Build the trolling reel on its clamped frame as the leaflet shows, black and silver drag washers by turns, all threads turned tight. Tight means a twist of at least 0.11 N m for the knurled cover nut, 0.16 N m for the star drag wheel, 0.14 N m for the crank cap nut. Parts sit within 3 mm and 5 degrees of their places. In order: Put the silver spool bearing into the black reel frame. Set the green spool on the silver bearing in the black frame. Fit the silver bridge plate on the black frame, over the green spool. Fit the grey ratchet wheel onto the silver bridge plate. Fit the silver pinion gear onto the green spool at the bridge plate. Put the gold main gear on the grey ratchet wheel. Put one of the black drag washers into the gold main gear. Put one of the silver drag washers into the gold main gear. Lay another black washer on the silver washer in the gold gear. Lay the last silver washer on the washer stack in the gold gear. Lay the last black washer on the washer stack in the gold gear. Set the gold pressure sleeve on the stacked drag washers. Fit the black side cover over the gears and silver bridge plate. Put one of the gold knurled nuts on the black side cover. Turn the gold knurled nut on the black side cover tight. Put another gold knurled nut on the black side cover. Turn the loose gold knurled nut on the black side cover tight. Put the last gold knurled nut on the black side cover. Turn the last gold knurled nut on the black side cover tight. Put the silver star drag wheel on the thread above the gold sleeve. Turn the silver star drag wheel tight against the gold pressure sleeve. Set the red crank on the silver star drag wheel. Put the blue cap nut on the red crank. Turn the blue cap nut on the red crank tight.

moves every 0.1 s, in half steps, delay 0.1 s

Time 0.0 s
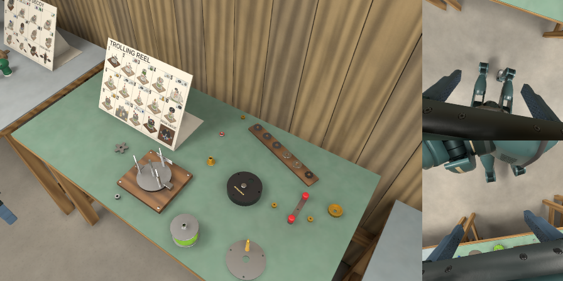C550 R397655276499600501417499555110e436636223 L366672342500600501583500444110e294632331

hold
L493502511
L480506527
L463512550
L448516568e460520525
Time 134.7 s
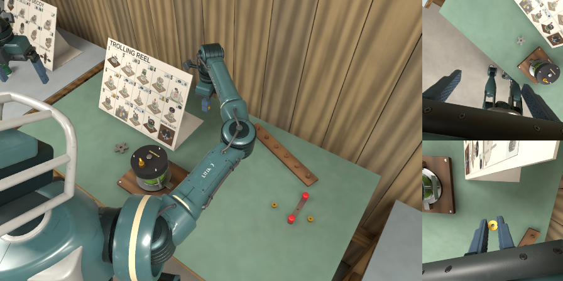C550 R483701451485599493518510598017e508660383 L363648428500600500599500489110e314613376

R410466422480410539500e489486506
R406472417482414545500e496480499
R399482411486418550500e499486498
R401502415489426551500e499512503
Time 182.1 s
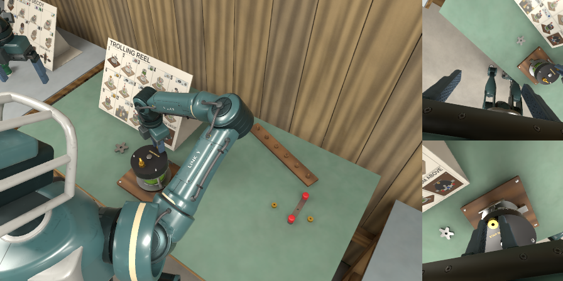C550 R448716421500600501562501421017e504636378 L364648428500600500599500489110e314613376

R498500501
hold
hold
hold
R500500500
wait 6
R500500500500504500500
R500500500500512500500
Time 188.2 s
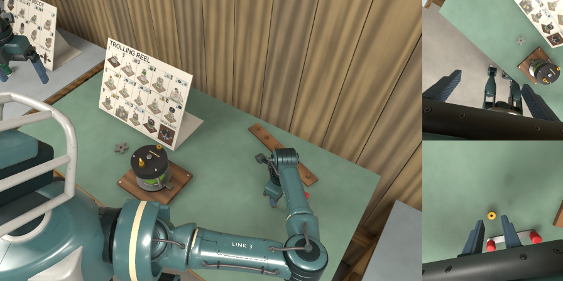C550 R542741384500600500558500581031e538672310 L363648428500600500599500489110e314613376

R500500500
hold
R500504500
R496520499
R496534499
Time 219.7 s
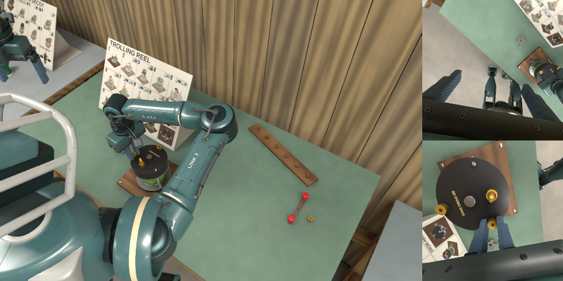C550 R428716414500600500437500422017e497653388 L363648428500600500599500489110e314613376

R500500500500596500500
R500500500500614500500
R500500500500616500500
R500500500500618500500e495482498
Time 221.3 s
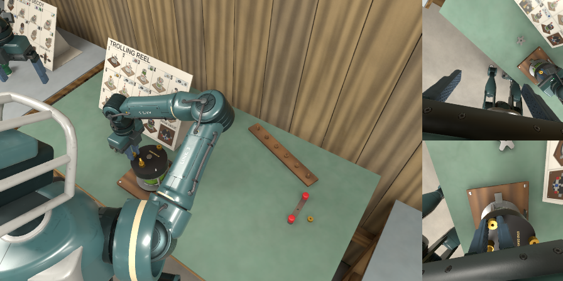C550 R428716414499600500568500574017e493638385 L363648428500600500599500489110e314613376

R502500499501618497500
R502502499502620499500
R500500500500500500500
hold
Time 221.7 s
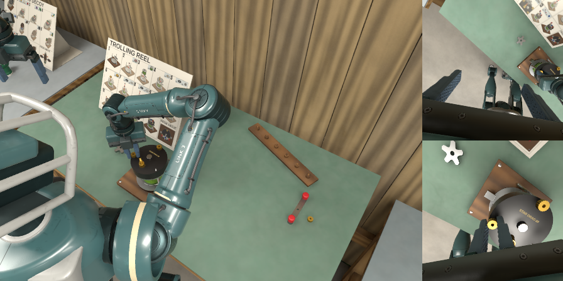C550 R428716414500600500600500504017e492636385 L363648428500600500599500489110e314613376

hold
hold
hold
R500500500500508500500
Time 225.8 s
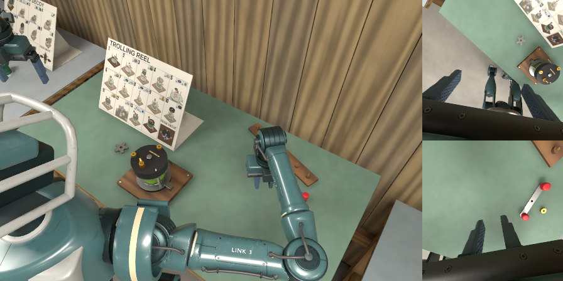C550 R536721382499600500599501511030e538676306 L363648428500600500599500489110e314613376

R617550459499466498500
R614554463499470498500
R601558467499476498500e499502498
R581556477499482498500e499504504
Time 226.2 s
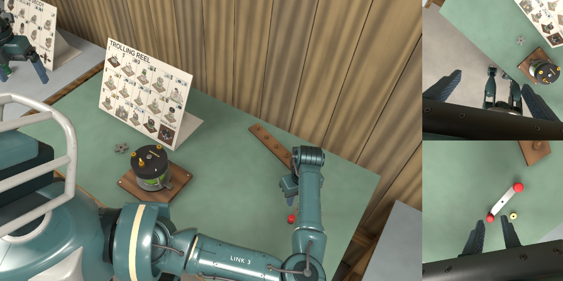C550 R560732374499600500594501533030e537677303 L363648428500600500599500489110e314613376

R553548487499488498500e501500508
R528538494501492497500e503492508
R510522498
hold
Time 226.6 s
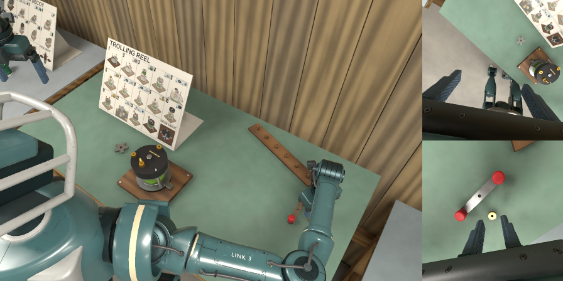C550 R569741371500600500591500541030e537677304 L363648428500600500599500489110e314612376

hold
hold
R497518499
R495536498e504486505
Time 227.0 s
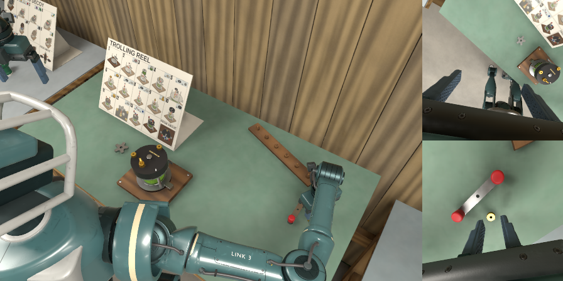C550 R569743371500600500591500541030e537677304 L363648428500600500599500489110e314612376

R497540497e505482509
R497532499e506484511
R499516503500500500500e503490509
R500506500e499500504
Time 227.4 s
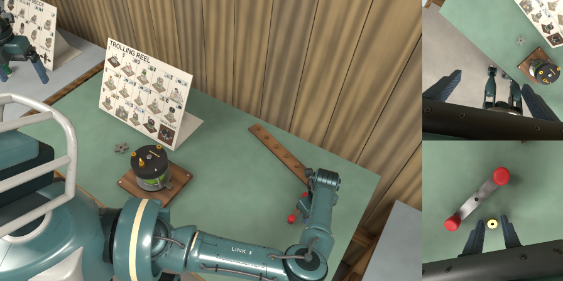C550 R568749370500600500591500541030e538673306 L363648428500600500599500489110e314613376

hold
hold
hold
R500498500500500500481
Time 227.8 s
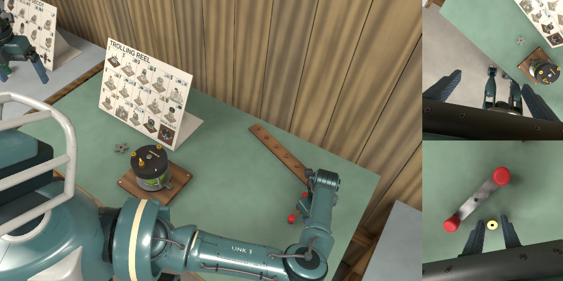C550 R569749371500600500591500541030e538674306 L363648428500600500599500489110e314613376

R500496500
hold
R498494501
R494474500500492500500
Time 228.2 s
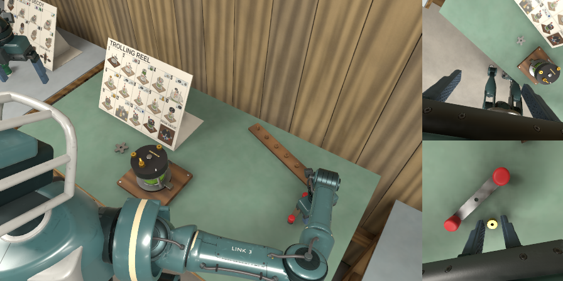C550 R568748371500600500591500541025e538674306 L363648428500600500599500489110e314613376

R482450504500482500500
R454432513500460500500
R422424520498440501500
R400426524498422501500
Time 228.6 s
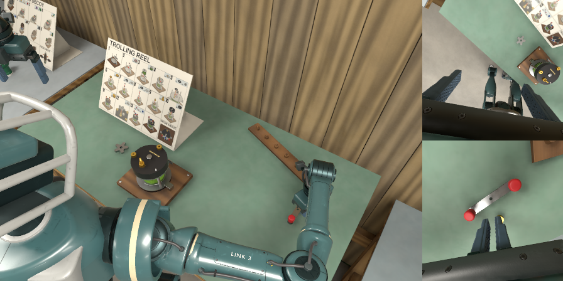C550 R559735373500600500577500564011e537675302 L363648428500600500599500489110e314613376

R393434526499412503500
R393444526499408503500e503498509
R393450526499404503500e506498523
R397456527498404501500
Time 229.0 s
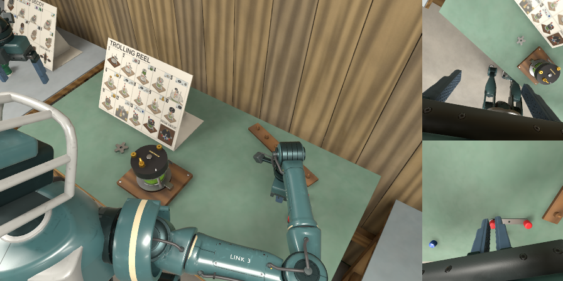C550 R537723378500600500522500598011e537674304 L363648428500600500599500489110e314613376

R401458526498404501500
R403462525499404503500
R403464525499402503500
R405468524499404503500
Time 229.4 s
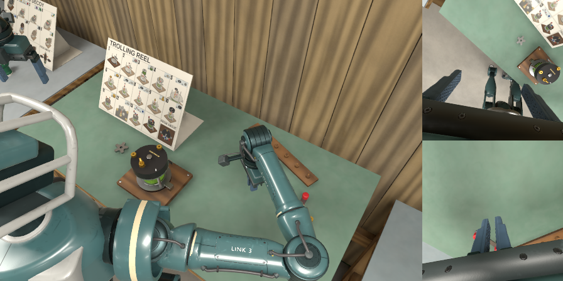C550 R516714383501600500452500588011e539670313 L363648428500600500599500489110e314613376

R405468524499406503500
R403468525499404503500
R403470525500406500500e493454579
R399472526500404500500
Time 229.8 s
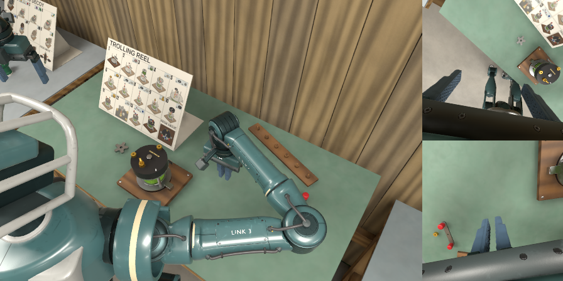C550 R496708388500600500407500537011e539662328 L363648428500600500599500489110e314613376

R395470528501404502500
R387474528499404503500
R381474531498406501500
R378480532498412501500e443450612
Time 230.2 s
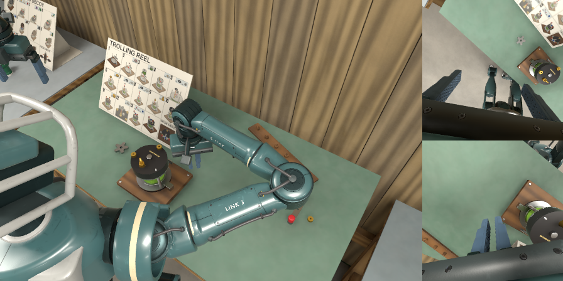C550 R472702394501600500405501468011e532652350 L364648428500600500599500489110e314613376

R379486531499420503500e432456606
R395502528501438502500
R418518521501456502500
R452538513501474502500
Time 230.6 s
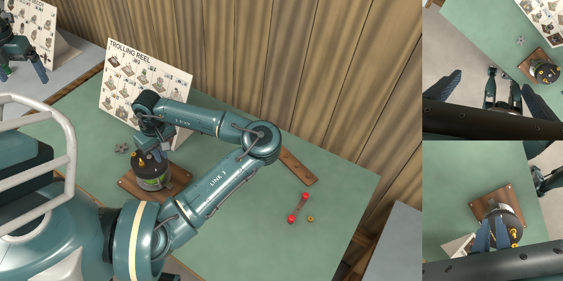C550 R450701399501600500431500428011e518646369 L363648428500600500599500489110e314613376

R479552508501488502500
R497552503
R500542500
R500522500
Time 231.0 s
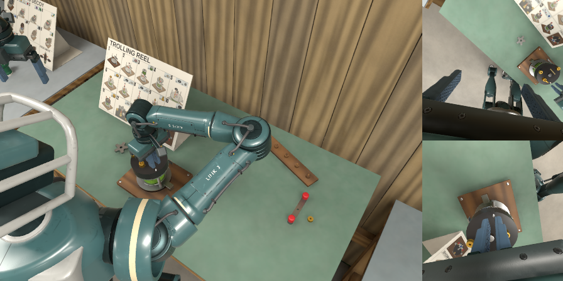C550 R447711400500600500435500424011e516650373 L364648428500600500599500489110e314613376

R500508500
hold
hold
R518488496500506500519
R540480492500512500500e527492464
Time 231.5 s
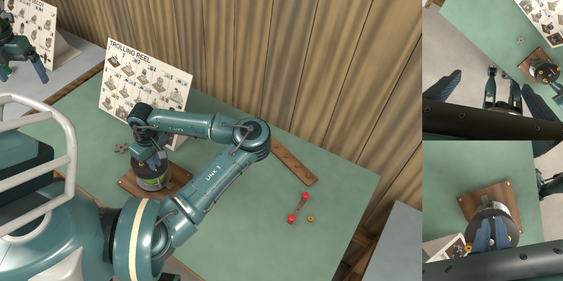C550 R448712400500600500434500424011e518651372 L363648428500600500599500489110e314613376

R575484483500524500500e554498431
R606498474500534500500
R623508470500544500500
R629516468500550500500
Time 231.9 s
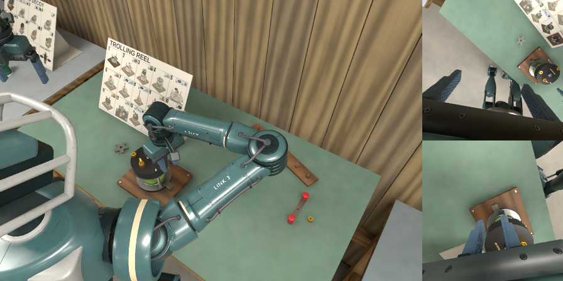C550 R465710396500600500421500439030e531654353 L363648428500600500599500489110e314613376

R627520469499556498500
R629524468499562498500
R627524469499564498500
R627526469499566498500
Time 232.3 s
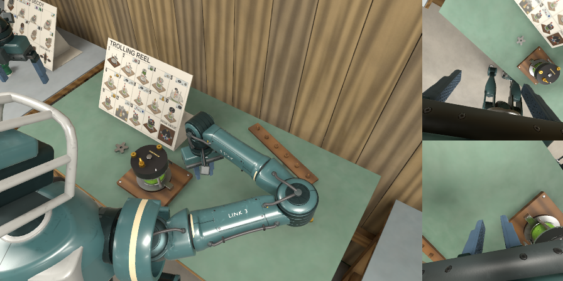C550 R492715389499600500403499477030e539664328 L363648428500600500599500489110e314613376

R627528469499566498500
R629528468499568498500
R626528467499566498500e488530428
R624530467499562498500e490526442
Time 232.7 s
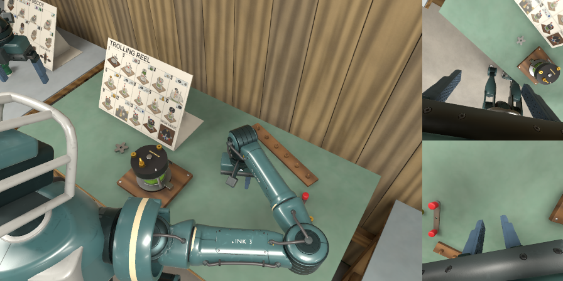C550 R519720383499600500403499525030e538671309 L363648428500600500599500489110e314613376

R627532469499560498500e490522455
R625534469501556497500
R622538468501550497500
R619542469499542498500
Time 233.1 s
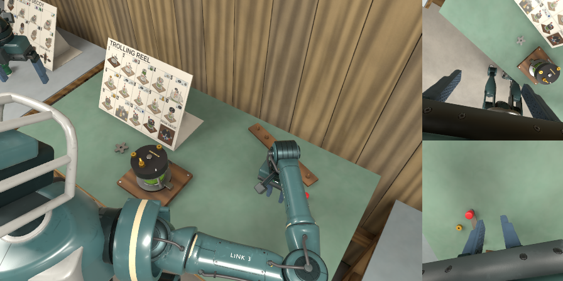C550 R545728376499600500422500563030e537674302 L363648428500600500599500489110e314613376

R609546471499532498500
R587550477501520497500
R558546485
R528536496e502504510
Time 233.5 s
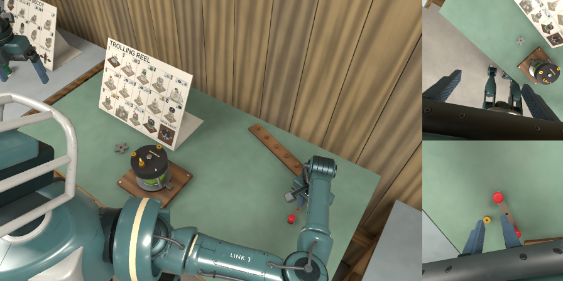C550 R566738370500600500437500578030e537673302 L363648428500600500599500489110e314613376

R511520500
hold
R500502500
hold
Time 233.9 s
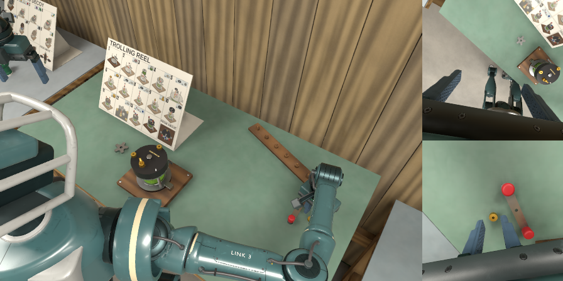C550 R568741370500600500437500578030e537674303 L363648428500600500599500489110e314613376

R500504500
R501518502
R503532503
R504536505
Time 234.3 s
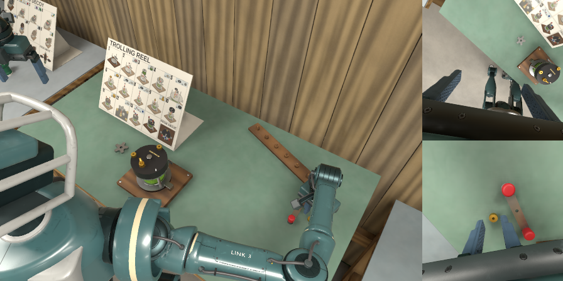C550 R568744370500600500437500578030e537673304 L363648428500600500599500489110e314613376

R501530504
R500518500
hold
hold
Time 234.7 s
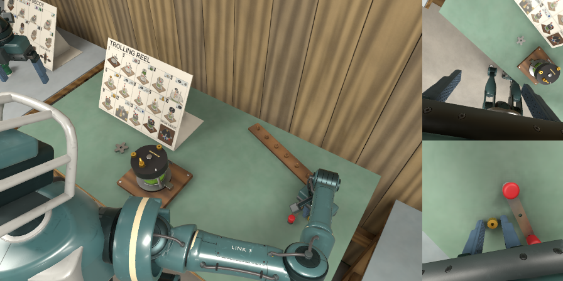C550 R569749370500600500437500578030e538673306 L363648428500600500599500489110e314613376

hold
R501498502500500500481
R500496500
hold
hold
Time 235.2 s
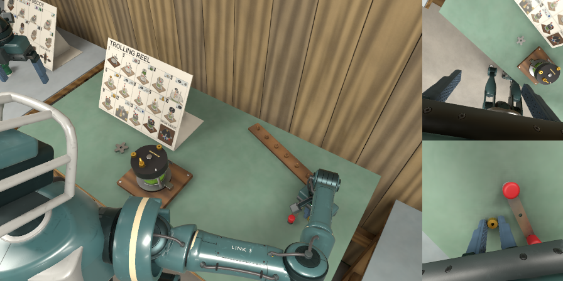C550 R569749370500600500437500578017e538673306 L363648428500600500599500489110e314613376

hold
hold
R500500500500500500490
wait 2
R494476502
R483452506
R452434513500498500500
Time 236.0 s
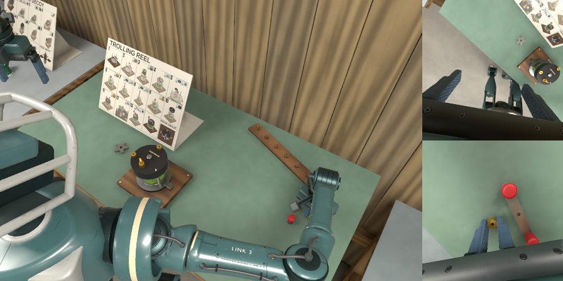C550 R567744371500600500437500578017e537673304 L364648428500600500599500489110e314613376

R420432521498492501500
R399436526498480501500e497508492
R389444530499468503500
R383450530499458503500
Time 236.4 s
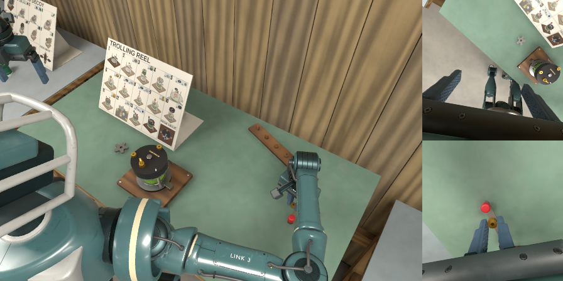C550 R548730376501600500427500568017e537674302 L363648428500600500599500489110e314613376

R379454531499450503500
R378456532500444500500
R378456532501440502500
R379458529499436503500
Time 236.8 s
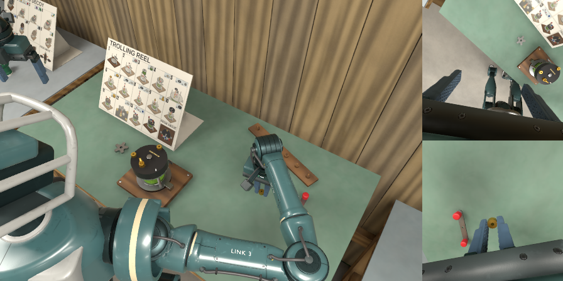C550 R523721382501600500407501536017e538671309 L363648428500600500599500489110e314613376

R377460530499434503500
R375462531498434501500
R378462532498434501500e497454597
R376462533499434503500
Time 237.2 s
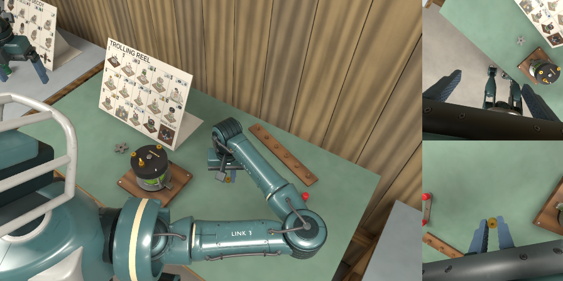C550 R497712388501600500401501488017e539664328 L363648428500600500599500489110e314613376

R379462531501436502500
R377466530501440502500
R377468530499444503500e450444614
R376474533499450503500
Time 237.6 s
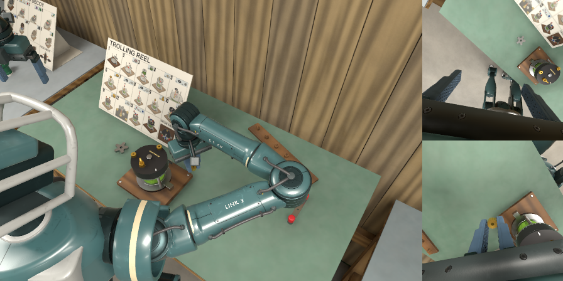C550 R471705394501600500415500447017e531652351 L364648428500600500599500489110e314613376

R379478531501456502500
R396492525501466502500
R422506520501476502500
R455528512501486502500e469498537
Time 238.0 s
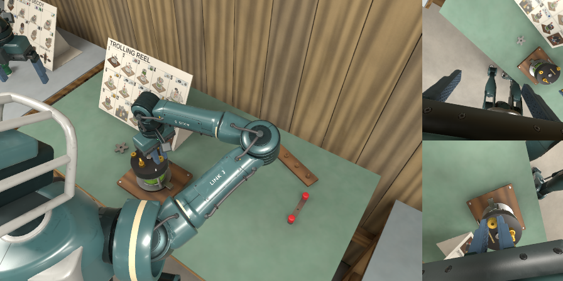C550 R450703399501600500432500427017e518646370 L363648428500600500599500489110e314613376

R481544507501494502500
R494548502
R500540500
R502524499
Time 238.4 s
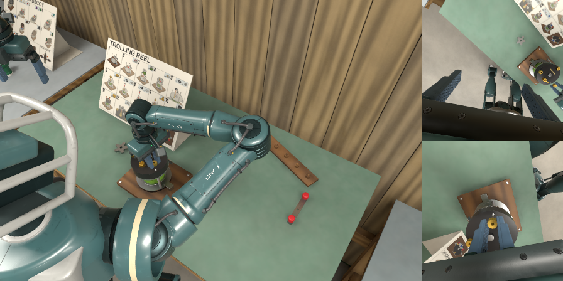C550 R447712400500600500434500425017e516649373 L363648428500600500599500489110e314613376

hold
hold
hold
R498506501
R500512500
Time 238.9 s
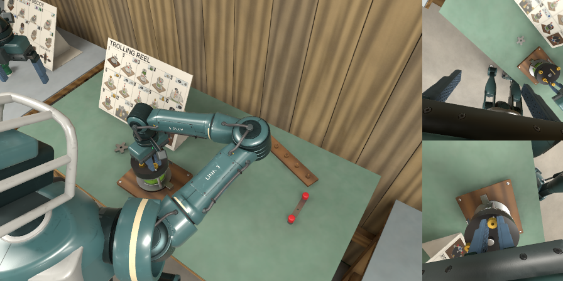C550 R447713400500600500434500425017e516650373 L363648428500600500599500489110e314613376

R500514500
R500512500
hold
R500506500
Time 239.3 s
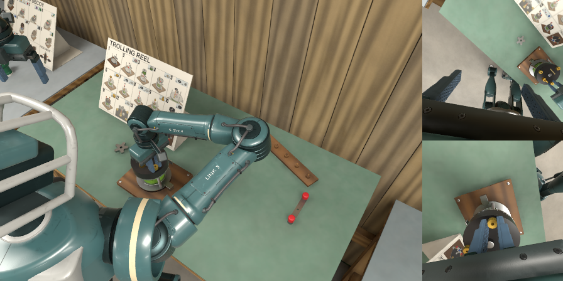C550 R447715400500600500434500425017e516651374 L363648428500600500599500489110e314613376

hold
hold
R503502501500550500500
R503502501500598500500e497490499
R503502501500622500500
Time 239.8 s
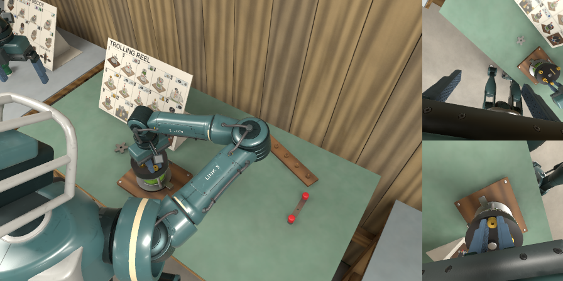C550 R447715400500600500413500451017e516650373 L363648428500600500599500489110e314613376

R501502502500622500500e496488499
R501502502500622500500
R500502500500620500500e497486497
R500502500500622500500
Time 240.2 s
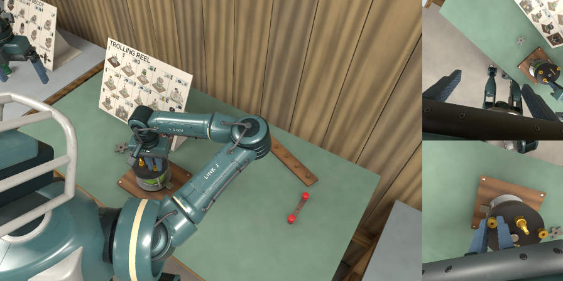C550 R447715400499600500407500536017e516648373 L363648428500600500599500489110e314613376

R500504500500620500500
R498504501500622500500e496486499
R498504501500622500500
R499504503502624499500
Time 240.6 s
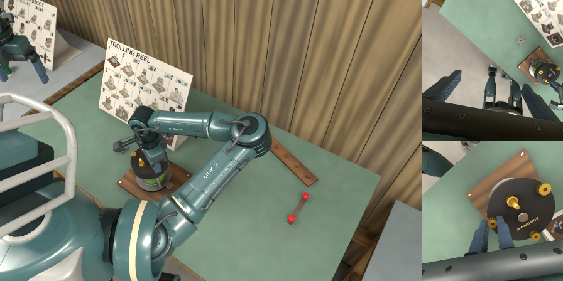C550 R447715400499600500469500595017e515645372 L364648428500600500599500489110e314613376

R499504503502620499500e495484498
R499504503502622499500
R497504503502622499500
R498504505503622501500e493484498
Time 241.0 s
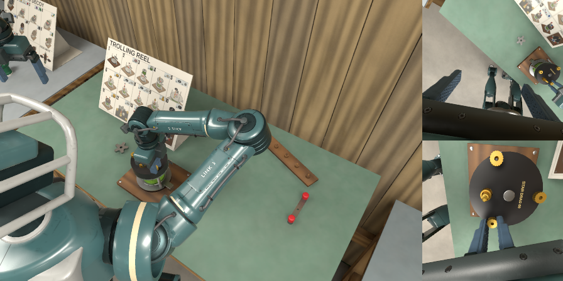C550 R447715399500600500553500585017e514642372 L363648428500600500599500489110e314613376

R498504505503622501500
R499504504502620499500
R499504504502622499500e489480500
R500504506502622499500
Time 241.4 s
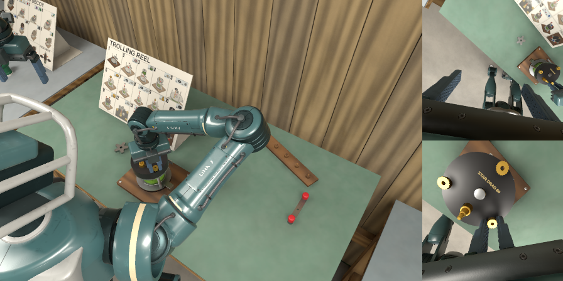C550 R447715399500600500599500513017e513638371 L363648428500600500599500489110e314613376

R500502506502620499500
R502500506502622499500e488474496
R502496506502622499500
R502496506501620497500
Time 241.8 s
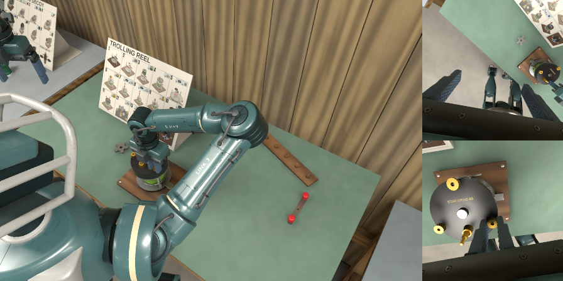C550 R447715399499600500573500431017e511634370 L363648428500600500599500489110e314613376

R502496506501620497500
R504496505501622497500e483472495
R504496505502614499500
R503496503502574499500
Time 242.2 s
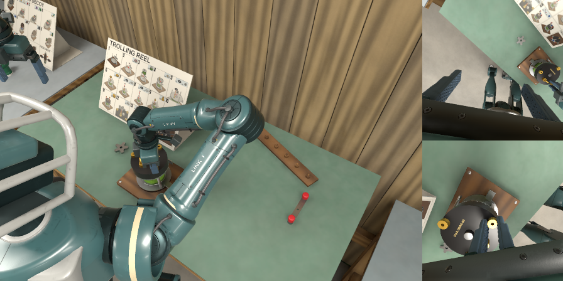C550 R447715399499600499496499400017e508629370 L363648428500600500599500489110e314613376

R503496503
hold
R503496503501500497500
hold
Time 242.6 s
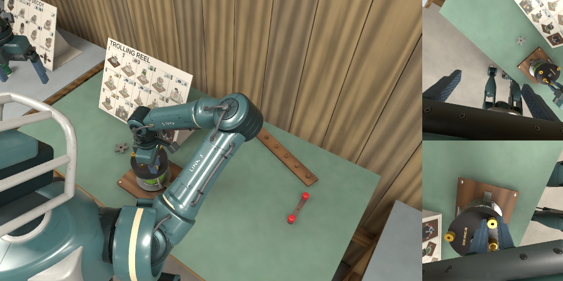C550 R447715399499600500484499401017e507629370 L363648428500600500599500489110e314613376

hold
R500500500500500500500
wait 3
R503498501500450500510
R503498503500400500508
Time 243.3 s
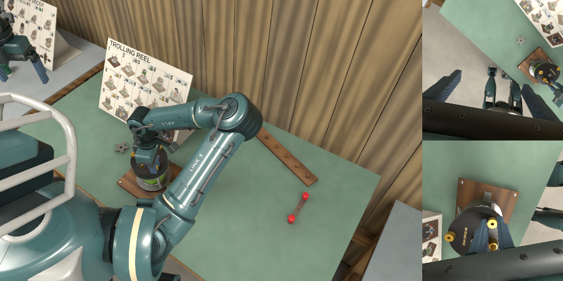C550 R447715399500600500487500401017e508629370 L363648428500600500599500489110e314613376

R503498503500380500500
R501500502500378500500e510520505
R500500500500378500500
R500500500500378500500
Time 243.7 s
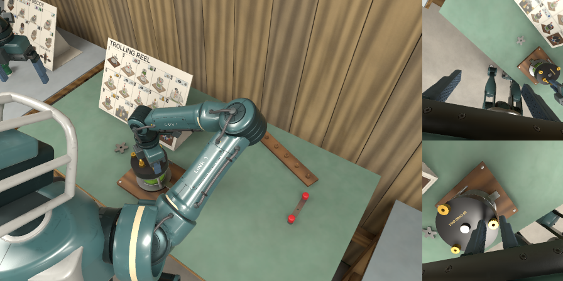C550 R447715400500600500567500426025e511634371 L363648428500600500599500489110e314613376

R499502498498378501500
R500502500500378500500e508518504
R500502500500380500500
R500500500500378500500
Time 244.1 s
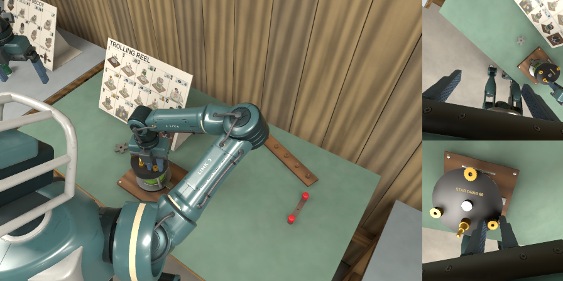C550 R447715400500600500600500505025e513639372 L363648428500600500599500489110e314613376

R500500500498378501500e507516502
R500502500498378501500
R500502500500376500500
R500500500500376500500e505514502
